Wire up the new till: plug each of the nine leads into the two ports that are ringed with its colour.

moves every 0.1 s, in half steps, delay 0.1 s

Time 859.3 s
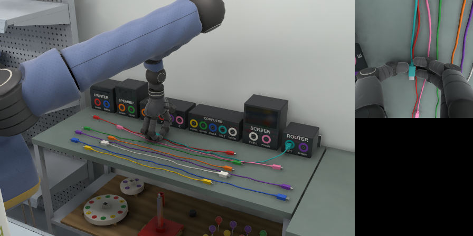C525 R476707640500600500441500419010t500478659i515507661m485515661e514563555

Rt500523487i500483488m500482490
Rt500525485i500480486m500480488
Rt500524484m500479488
Rt500524484i500479486
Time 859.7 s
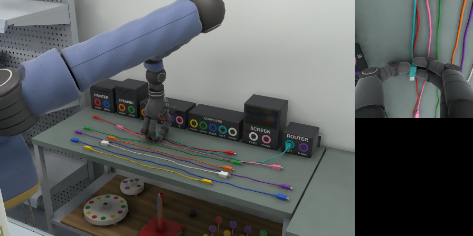C525 R476707640500600500441500419006t500482658i515507661m485514660e514563555

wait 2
Rm500479488
hold
R497496500
R497494500
R496488499
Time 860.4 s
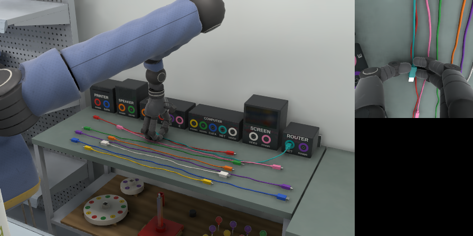C525 R476707640500600500441500419004t500483658i515507660m485513661e514563555

R497480498t500520487i500482488m500481489
R498470499t500517490i500484491m500484491
R497464500
R496464499
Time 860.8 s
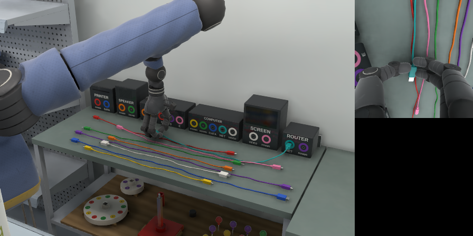C525 R476704640500600500441500419004t500483658i515507661m485513661e514561554

R496468499e496480495
R497480500
hold
hold
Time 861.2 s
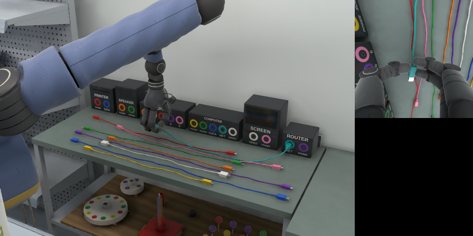C525 R476698640500600500441500419004t500483658i515507661m485513661e513557553

R515484493498514499500
R532470486498530499500
R544462482497538500500
R545466480496538499500
